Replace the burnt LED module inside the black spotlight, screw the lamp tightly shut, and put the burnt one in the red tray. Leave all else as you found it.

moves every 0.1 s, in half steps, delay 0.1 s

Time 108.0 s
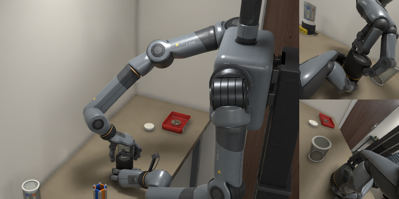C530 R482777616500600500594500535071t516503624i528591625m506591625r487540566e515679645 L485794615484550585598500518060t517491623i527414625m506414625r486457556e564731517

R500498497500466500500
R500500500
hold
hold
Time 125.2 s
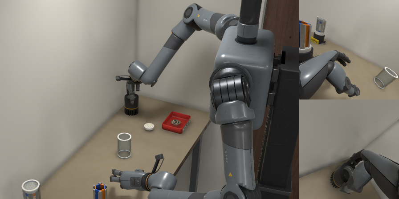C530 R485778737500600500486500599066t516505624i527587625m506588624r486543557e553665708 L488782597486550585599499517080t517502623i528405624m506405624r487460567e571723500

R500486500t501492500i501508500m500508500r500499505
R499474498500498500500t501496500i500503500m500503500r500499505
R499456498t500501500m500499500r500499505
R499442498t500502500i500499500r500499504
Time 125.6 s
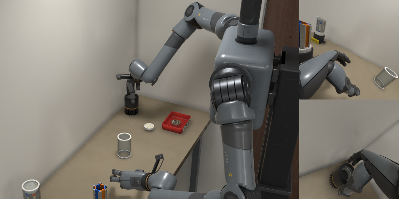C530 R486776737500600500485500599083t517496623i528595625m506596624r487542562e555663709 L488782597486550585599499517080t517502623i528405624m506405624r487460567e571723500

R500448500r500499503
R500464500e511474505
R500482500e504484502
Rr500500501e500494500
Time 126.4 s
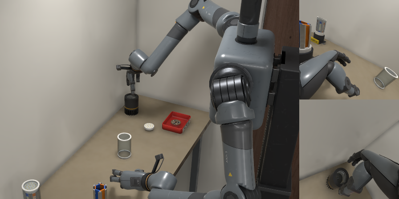C530 R486765737500600500485500599080t517498623i528594625m506595624r487540567e558656711 L488782597486550585599499517080t517502623i528405624m506405624r487460567e571723500

R510466466
R514456454
R516448447
R516450447
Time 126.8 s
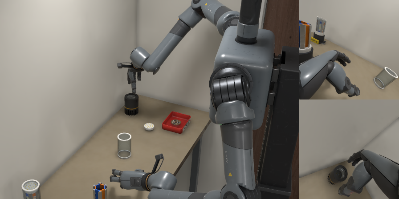C530 R488758731500600500485500599080t517498623i528594625m506595624r487540567e562652712 L488782597486550585599499517080t517502623i528405624m506405624r487460567e571723500

R514462461
R508478477
R502490489
hold
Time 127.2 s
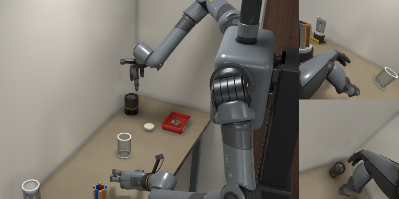C530 R491750722500600500485500599080t517498623i528594625m506595624r487540567e567648713 L488782597485550585599499517080t517502623i528405624m506405624r487460567e571723500

hold
hold
hold
hold
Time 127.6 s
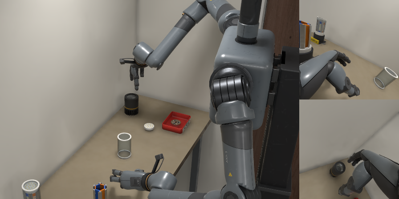C530 R490750722500600500485500599080t517498623i528594625m506595624r487540567e567647713 L488782597486550585599499517080t517502623i528405624m506405624r487460567e571723500

hold
hold
hold
hold
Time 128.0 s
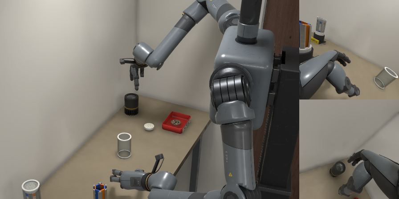C530 R491750722500600500485500599080t517498623i528594625m506595624r487540567e567647713 L488782597486550585599499517080t517502623i528405624m506405624r487460567e571723500

hold
hold
hold
hold
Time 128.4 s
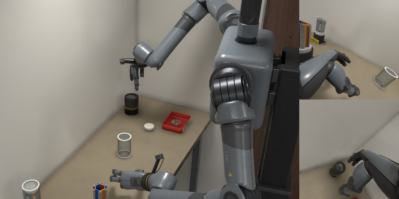C530 R490750722500600500485500599080t517498623i528594625m506595624r487540567e567647713 L488782597486550585599499517080t517502623i528405624m506405624r487460567e571723500

done
